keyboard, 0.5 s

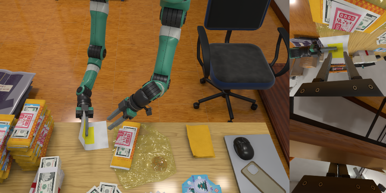R -244 983 610, 17 0 -98, 96 20 17, 2. L -124 895 611, -68 72 -12, 17 0 -99, 38. Base. Camera 998, 2 76 65, 100 -2 0

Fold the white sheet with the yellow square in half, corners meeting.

R> d8 r5 w1 k5 j31 x1
